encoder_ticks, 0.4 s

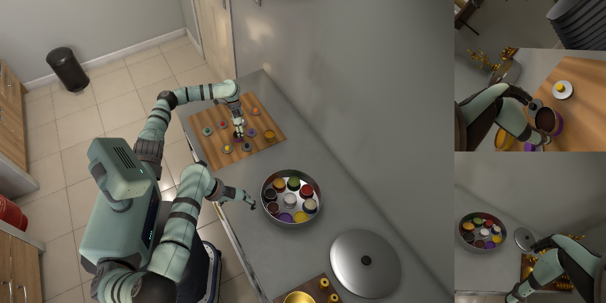R joints 144 46 -89 109 -110 97 -117, 404 21 367, 0 0 -100, 100 0 0, 81, tips 13 -10 103, 18 89 104, 3 90 105. L joints -9 82 15 82 150 -98 -53, 356 535 81, 0 0 -100, -39 92 0, 64, tips 13 -1 104, 18 -77 105, 3 -77 105. Torso joints 229. Base. Camera 489 -365 1232, -12 55 -82, 99 8 -9
3682,2570,1040,3284,799,3149,715,81,13,-10,103,18,89,104,3,90,105,1950,2984,2217,2986,3753,939,1443,64,13,-1,104,18,-77,105,3,-77,105,229,0,0,2048

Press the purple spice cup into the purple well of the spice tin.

3682,2570,1039,3284,799,3150,715,81,13,-10,103,18,89,104,3,90,105,1976,2952,2181,2971,3717,951,1421,57,13,-6,104,18,-74,105,3,-76,105,229,0,0,2048
